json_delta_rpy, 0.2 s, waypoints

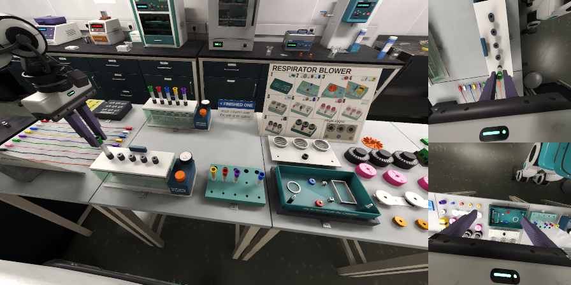R 320 -380 367, 0 0 -100, 0 100 0, 128. L 413 409 198, 0 1 -100, -100 -2 0, 20. Base. Head 9 46. Camera 149 12 516, 69 11 -71, 16 -99 0

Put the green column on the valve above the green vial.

{"right": {"position": {"x": 0.2, "y": 0.2, "z": -0.1}}, "left": {"position": {"x": -0.9, "y": -0.1, "z": -12.0}, "rotation": {"roll": -0.2, "pitch": 0.2, "yaw": 0.0}, "grip": 0.12}, "base": {"forward": -0.1, "left": 0.0, "turn_left": 0.0}, "head": {"pan": 0.1, "tilt": 0.0}}
